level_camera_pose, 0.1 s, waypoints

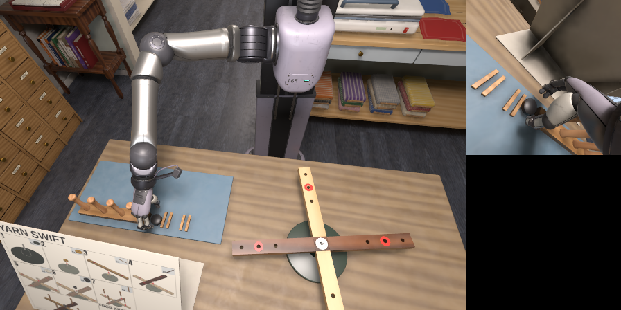R -269 701 267, 0 100 0, -26 0 -97, 49, tips 12 8 105, 20 70 106, 6 70 106, -8 34 55. Base. Camera 756, -4 83 56, 100 5 0
R433675317500600500474500403049t500500500i500500500m500500500r500500500 B500500500

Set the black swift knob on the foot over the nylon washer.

R433682317500600500475500403049
